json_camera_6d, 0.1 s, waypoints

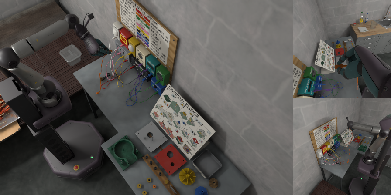R -210 -249 1376, 64 24 73, 23 84 -48, 0, tips 15 36 125, 23 55 126, 7 45 62, -10 43 56, -22 42 51. Base. Camera 1634, 1 -50 -87
{"arm": {"position": [-0.210, -0.249, 1.376], "rotation": [0.730, -0.480, -0.486, 0.234, 0.844, -0.483], "gripper": 0.000, "thumb": [0.015, 0.036, 0.125], "index": [0.023, 0.055, 0.126], "middle": [0.007, 0.045, 0.062], "ring": [-0.010, 0.043, 0.056], "little": [-0.022, 0.042, 0.051]}, "base": [0.000, 0.000, 0.000]}

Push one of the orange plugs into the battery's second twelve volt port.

{"arm": {"position": [-0.188, -0.208, 1.394], "rotation": [0.726, -0.495, -0.476, 0.258, 0.839, -0.479], "gripper": 0.000, "thumb": [0.022, 0.064, 0.112], "index": [0.021, 0.028, 0.112], "middle": [0.007, 0.045, 0.063], "ring": [-0.011, 0.043, 0.056], "little": [-0.021, 0.040, 0.052]}, "base": [0.001, 0.000, 0.000]}
